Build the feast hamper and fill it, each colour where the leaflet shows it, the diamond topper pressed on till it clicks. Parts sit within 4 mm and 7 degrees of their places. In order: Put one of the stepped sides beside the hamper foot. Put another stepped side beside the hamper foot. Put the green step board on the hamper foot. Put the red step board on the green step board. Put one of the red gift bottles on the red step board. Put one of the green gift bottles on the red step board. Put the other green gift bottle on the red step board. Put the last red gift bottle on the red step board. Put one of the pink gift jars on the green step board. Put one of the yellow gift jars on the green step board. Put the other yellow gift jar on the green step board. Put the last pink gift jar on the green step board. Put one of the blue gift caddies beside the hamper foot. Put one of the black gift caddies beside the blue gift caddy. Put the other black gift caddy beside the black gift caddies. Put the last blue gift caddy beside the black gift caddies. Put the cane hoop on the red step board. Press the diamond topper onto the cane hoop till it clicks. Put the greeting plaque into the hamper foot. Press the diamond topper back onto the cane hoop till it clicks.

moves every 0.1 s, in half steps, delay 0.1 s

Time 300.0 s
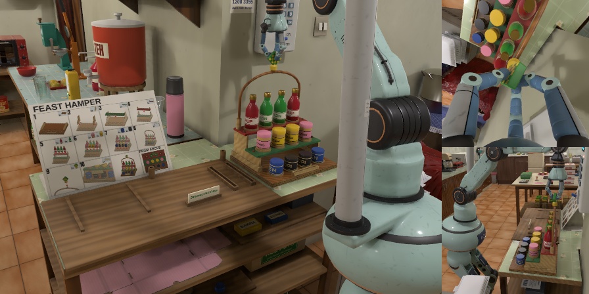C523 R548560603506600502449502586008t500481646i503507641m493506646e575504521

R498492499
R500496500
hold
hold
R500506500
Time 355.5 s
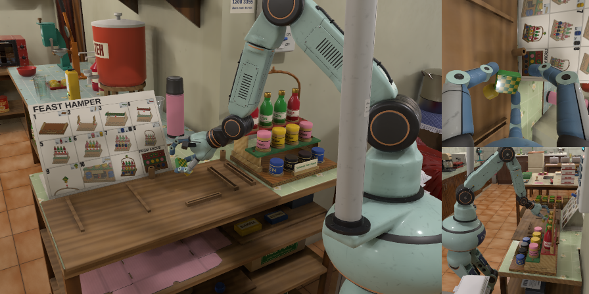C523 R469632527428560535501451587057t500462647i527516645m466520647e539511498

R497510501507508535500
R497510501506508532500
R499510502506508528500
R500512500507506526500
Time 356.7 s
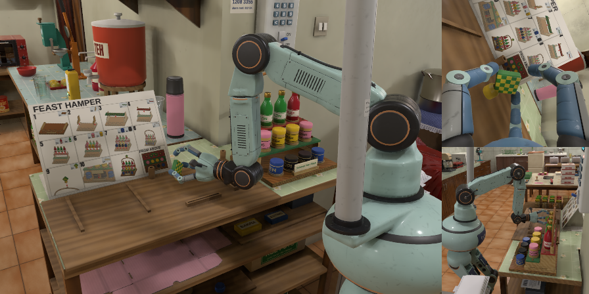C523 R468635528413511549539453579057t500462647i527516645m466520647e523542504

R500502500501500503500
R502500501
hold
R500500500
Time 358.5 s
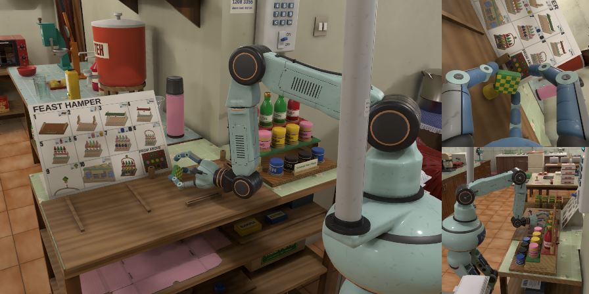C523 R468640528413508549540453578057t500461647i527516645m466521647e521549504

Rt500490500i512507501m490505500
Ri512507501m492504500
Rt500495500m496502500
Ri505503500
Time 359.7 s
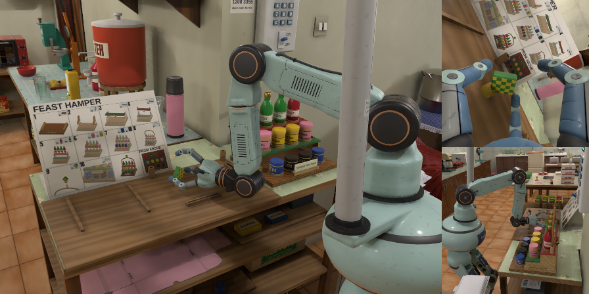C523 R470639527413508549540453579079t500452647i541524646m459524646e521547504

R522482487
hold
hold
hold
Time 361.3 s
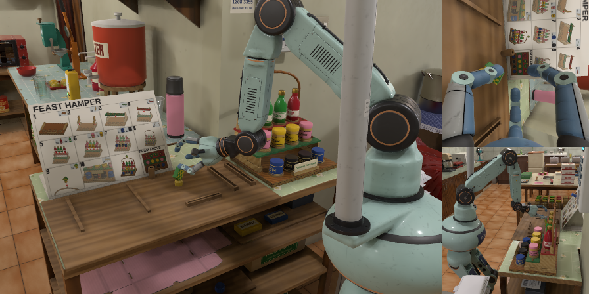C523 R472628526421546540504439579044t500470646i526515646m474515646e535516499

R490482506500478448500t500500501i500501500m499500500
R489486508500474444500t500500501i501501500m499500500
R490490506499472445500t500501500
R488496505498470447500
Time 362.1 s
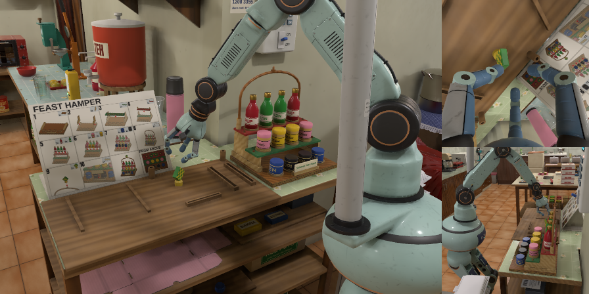C523 R469626528463592515434463566044t500470647i526515646m474515646e545503494

R491512504493476465500
R494512504495478470500
R494510504495482475500
R495510502495484479500
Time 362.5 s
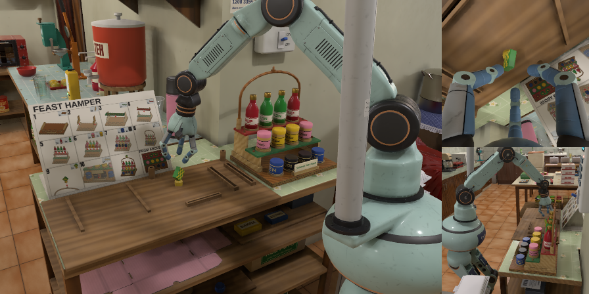C523 R468629528485599506417484553044t500470647i526515646m474515646e539510497

R495510502494486481500
R496508503495488484500
R496506503497490487500
R497504501499494493500
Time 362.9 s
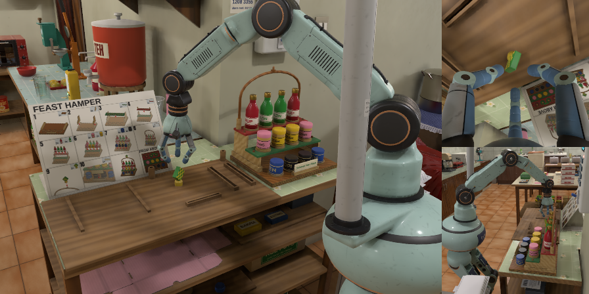C523 R467630529498600500411498545044t500470647i526515646m474515646e534517498

hold
hold
hold
R501510498t500506500i496497500m504498500
R501522498
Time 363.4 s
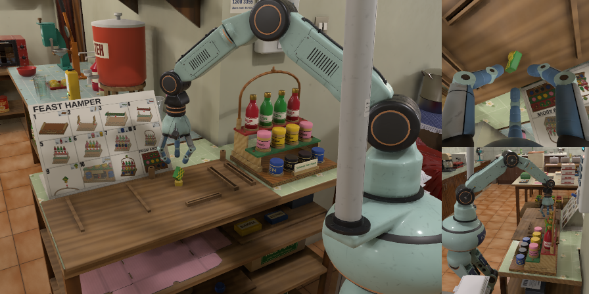C523 R467631529500600500410500543044t500470647i526515646m474515646e532519499

R500532500t500506500m504498500
R500534500t500506500i496498500m504498500
R500532500t500506500i496498500m504498500
R500530500499500502500t500506500i496498500m504498500
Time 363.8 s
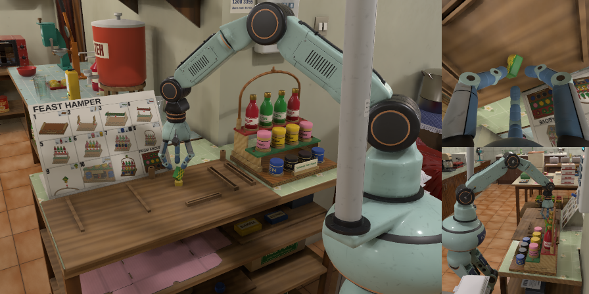C523 R467637529500600500410500543033t500478647i522513646m478513646e530522499

R500526500t500506500i496498500m504498500
R500522500t500506500i496498500m504498500
R500514500t500505498i495497498m505497498
Rt500515492i484489491m516489491
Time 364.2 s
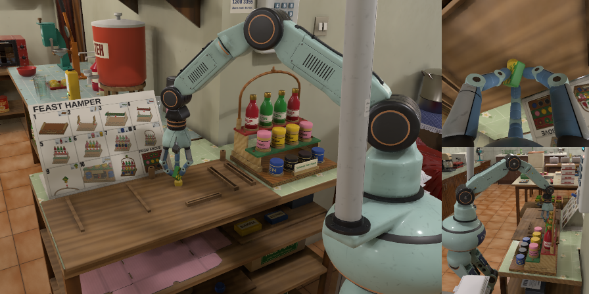C523 R467642529500600500410500543024t500483648i518512647m482511647e529525500

Rt500523485i474483481m526483481
Rt500526484i473481479m527481479
Rt500527483i479481483m521481483
Rt500526484i482482484m519482484
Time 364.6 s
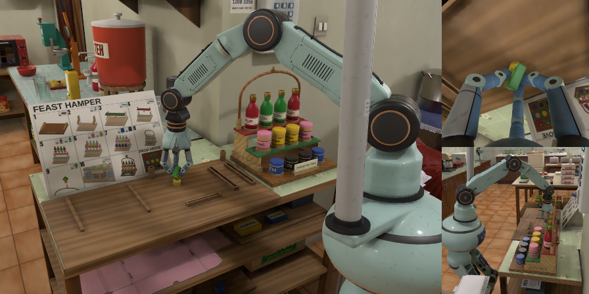C523 R467643529500600500410500543010t500485646i506510642m494510642e529526500

hold
hold
R500484500
R501464503
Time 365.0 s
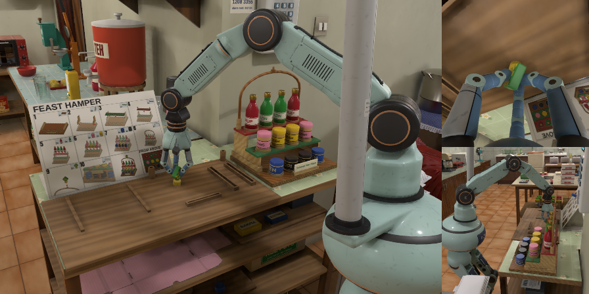C523 R467643529499600500410500543010t500485646i506510642m494510642e529526500

R506438505500502500500
R512420511500504500500
R521408520500506500500
R532406530498508499500
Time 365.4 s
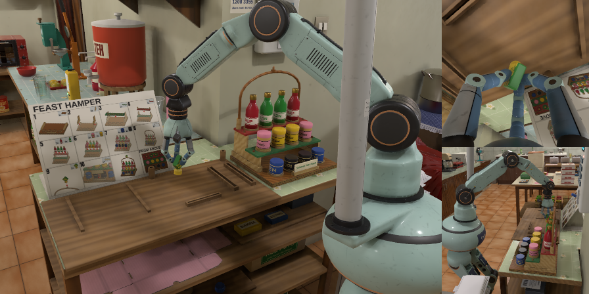C523 R468631530499600500410499545010t500485646i506510642m494510642e533518499

R540410536499510497500
R545414543501512498500
R550422548500512500500
R557426551498514499500
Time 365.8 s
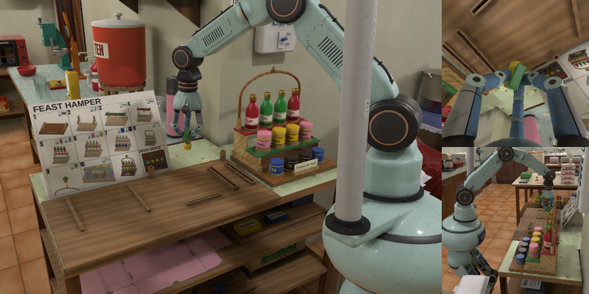C523 R477611537499600500414499551010t500485646i506510642m494510642e543507499

R560432553499514497500
R561436556501514498500
R562440559500514500500
R564442560500512500500
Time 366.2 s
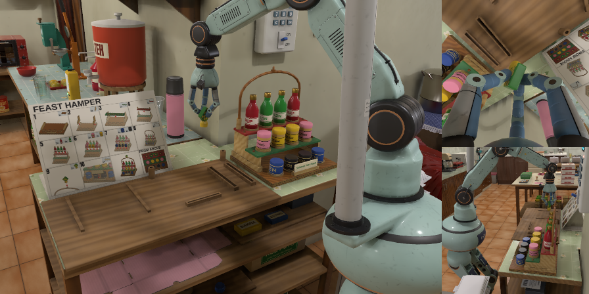C523 R489596549499600500420500560010t500485646i506510642m494510642e554500500

R564444560501512498500
R564444560501514498500
R566444560501514498500
R566444560501514498500
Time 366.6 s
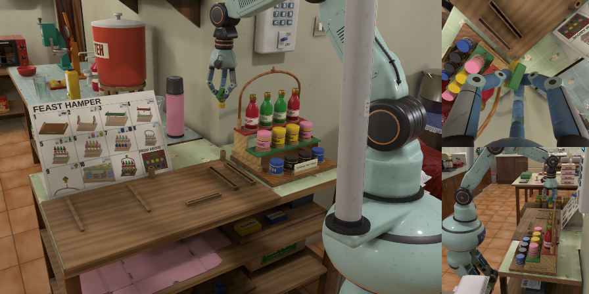C523 R504583562499600500426499567010t500485646i506510642m494511642e562496502

R566442560500514500500
R564444560500514500500
R564444560501514498500
R566444560501512498500
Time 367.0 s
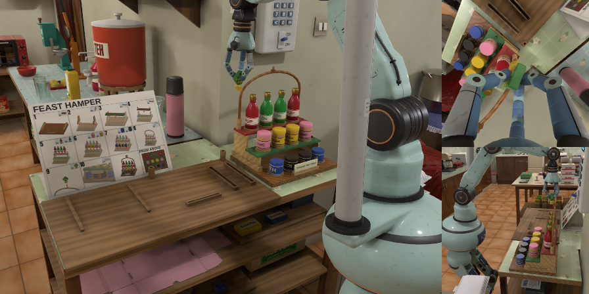C523 R518571575499600500434499575010t500485646i506510642m494511642e569495505

R566444560501512498500
R564444560500514500500
R564444560500512500500
R564448560501508498500
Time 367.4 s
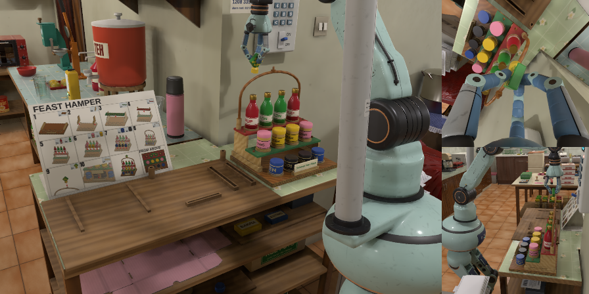C523 R532558588499600500441499581010t500485646i506510642m494511642e573497511

R563456557501506498500
R557470551
R540492536500502500500
R521514520
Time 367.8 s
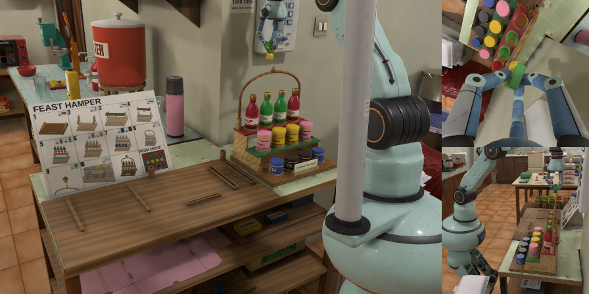C523 R546549600499600500445499584010t500485646i506510642m494511642e576503520

R507514508
R501506503501500498500
R500500500
hold
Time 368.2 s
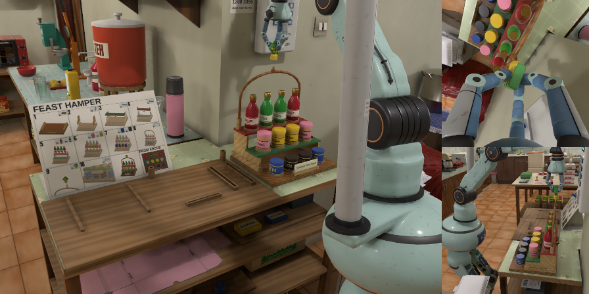C523 R549551603499600500446499584010t500485646i506510642m494511642e577504522

R500500500499500497500
R497506496496504491500
R494510495493506487500
R494514495494504490500
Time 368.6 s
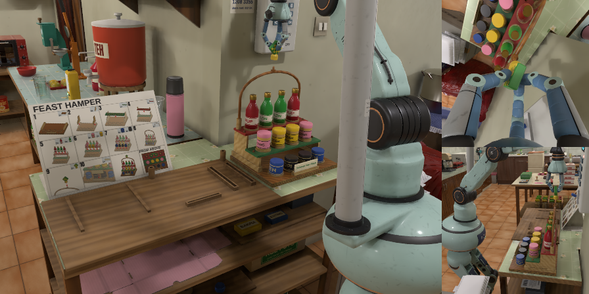C523 R549551602502600499446502584010t500485646i506510642m494511642e576505523

R496516498
R501516498
R502514501
R500508500
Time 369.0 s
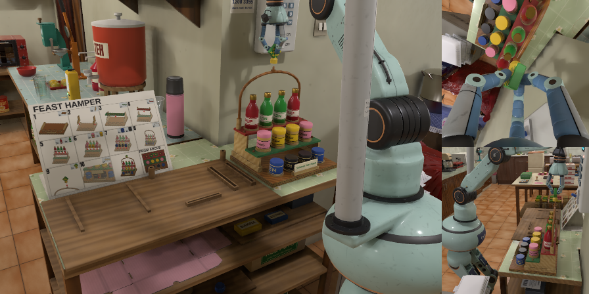C523 R548554601507600496448507585010t500485646i506510642m494511642e574507524

hold
hold
R500500500
hold
R500504500
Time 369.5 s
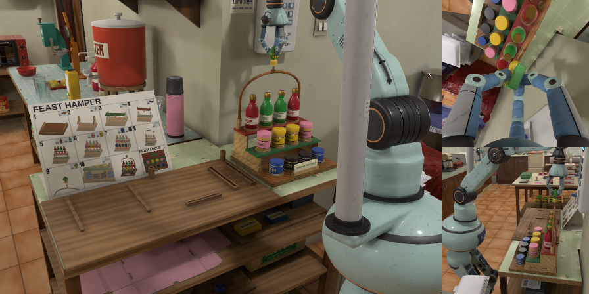C523 R548555601507600496448507585010t500485646i506510642m494511642e575507524

R500508500
R500510500
R500510500
R500508500
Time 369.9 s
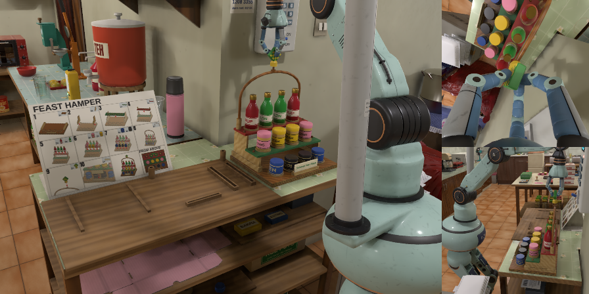C523 R548557602507600496448507585010t500485646i506510642m494511642e575507524

R500510500
R500512500
R500512500
R500508500
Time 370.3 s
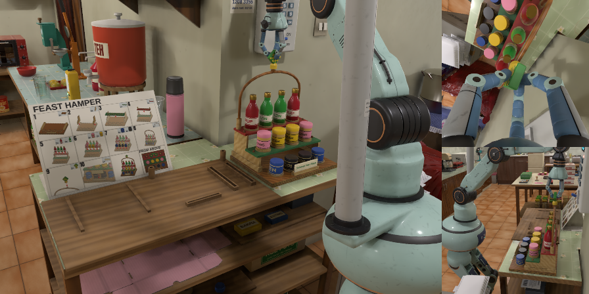C523 R548559602507600496448507585010t500485646i506510642m494511642e575506523

hold
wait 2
R500504500
R500508500
R500510500
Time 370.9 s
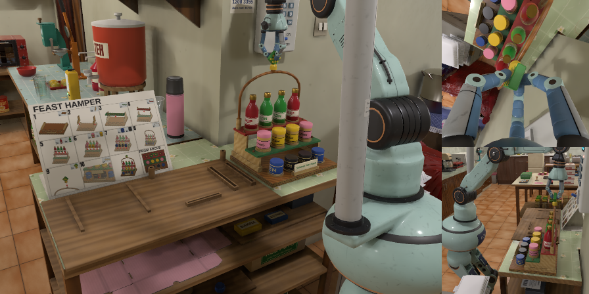C523 R548560602506600496448507585010t500485646i506510642m494511642e575506523

hold
hold
R499514502
R499516502
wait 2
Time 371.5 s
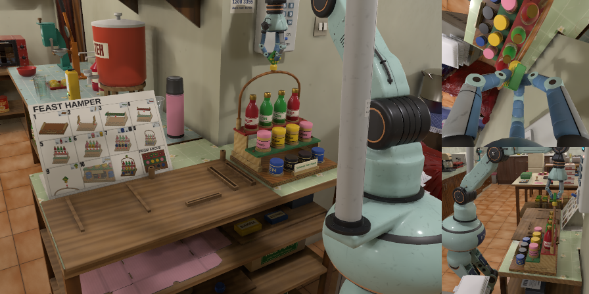C523 R548560601506600497448506585010t500485646i506511642m495511642e575506523

R498518504
R499520502
hold
hold
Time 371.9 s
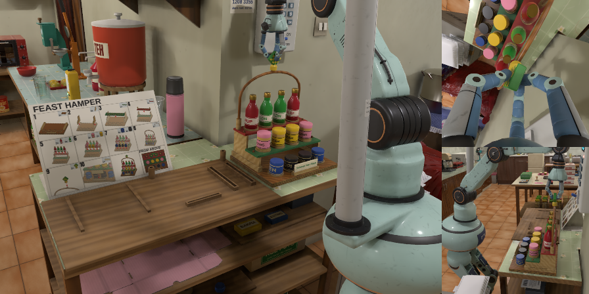C523 R548560601506600497448506585010t500485646i506511642m495511642e575506523

R496518503
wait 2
R499514502
R499508502
R499504502
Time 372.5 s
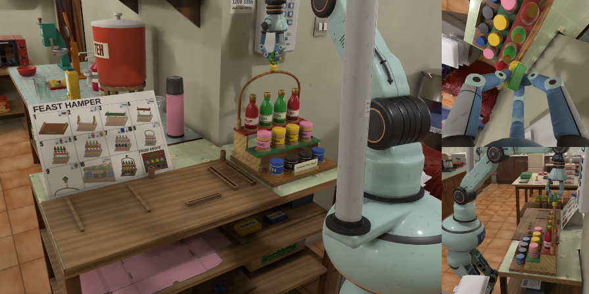C523 R548560601506600497448506585010t500485646i506511642m495511642e575506523

R497498501
R497492501i482482484
R500488500
hold
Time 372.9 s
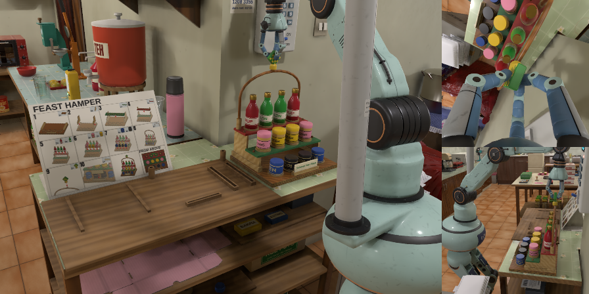C523 R548559602507600496448507585010t500485646i506511642m495511642e575507523

R500496500
hold
hold
R500506500
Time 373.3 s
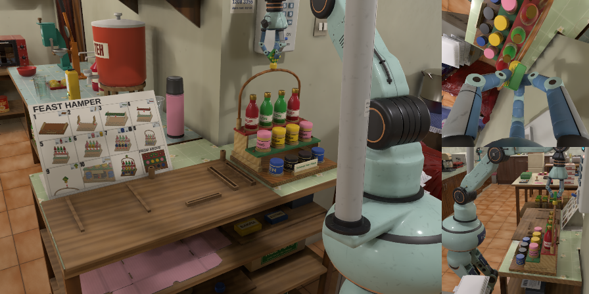C523 R548558602507600496448507585010t500485646i506511642m495511642e575507523

R500512500
hold
R500504500
hold
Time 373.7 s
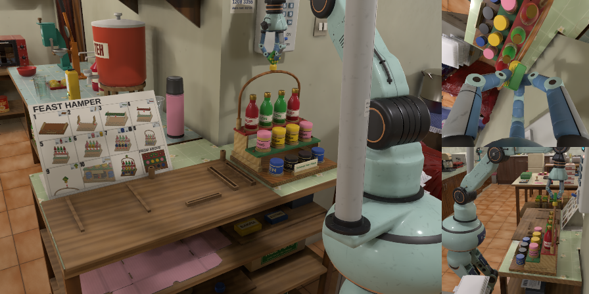C523 R548560602506600496448507585010t500485646i506511642m495511642e575506523

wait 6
Rt500514494i490490493m510490493
Rt500501500i499500500m501500500
Rt500498500i502501500m498501500
R497500501t500496499i503502500m497502500
Rt500489499i511504501m490504501
R500500500t500481500i517506503m483506503
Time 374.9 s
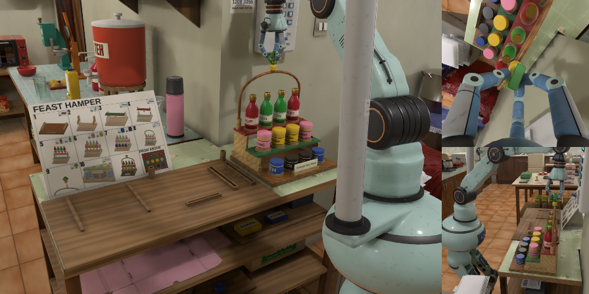C523 R548560602506600496448507585017t500481646i508513642m492513643e575507523

Rt500486500i517504503m482504503
Rt500493500i513502502m487502502
Rm492501501
R500498500i504500501
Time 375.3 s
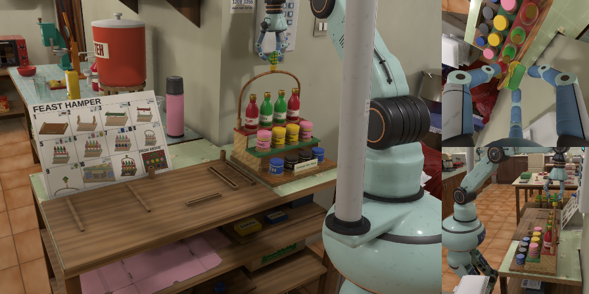C523 R548560602506600496448507585048t500465646i526517645m474517646e575506523

R500486500
R500472500
R500462500
R503460495i501500500
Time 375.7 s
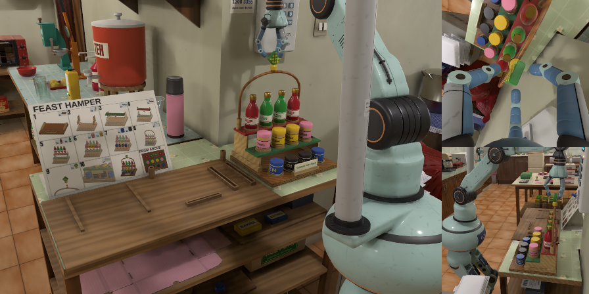C523 R548556602506600496448507585052t500465646i529517646m471517646e575507524

R507468472
R517476446
R524488418
R530500401
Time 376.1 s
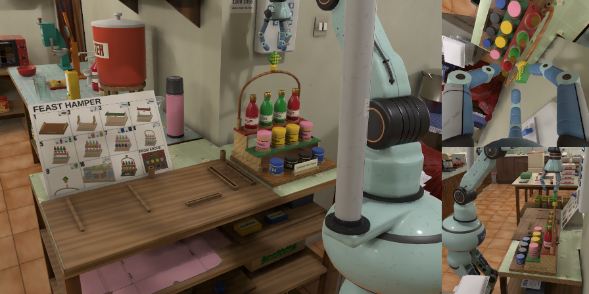C523 R550550594506600496448507585052t500465646i530517646m471518646e576501518

R530506396
R529508398
R529512403
R527514413
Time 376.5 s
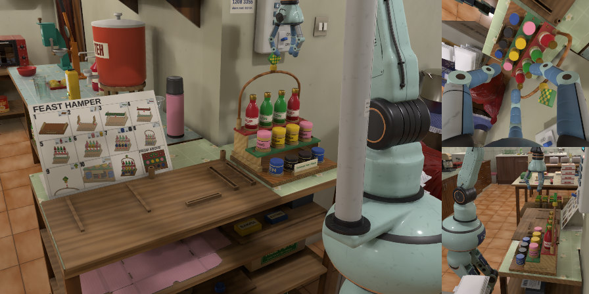C523 R557551571506600497448506585052t500465646i530517646m471518646e584485495

R518518438
R511520465
R505514487
hold
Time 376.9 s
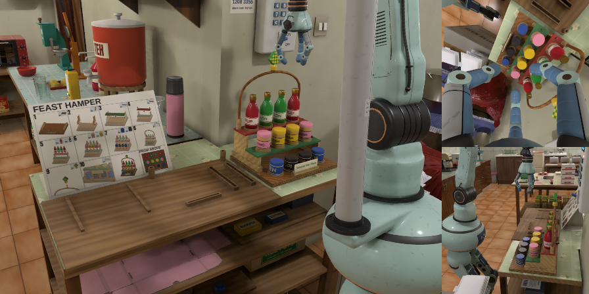C523 R560555559506600497448506585052t500465646i530517646m471518646e589480482

hold
R500500500
hold
hold
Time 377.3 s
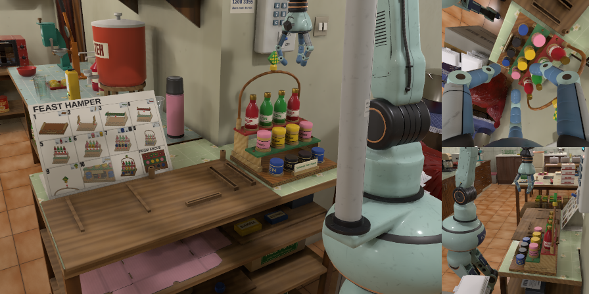C523 R560555559506600496448507585052t500465646i530517646m471518646e589480482

hold
hold
hold
hold
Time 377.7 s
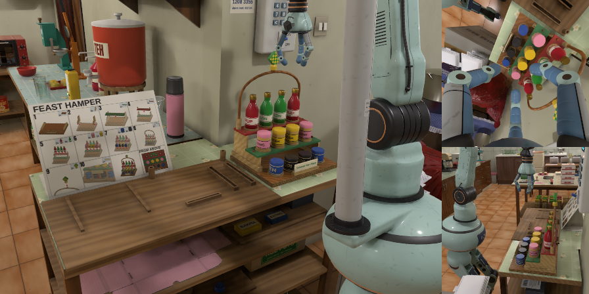C523 R560555559507600496448507585052t500465646i530517646m471518646e589480482

done
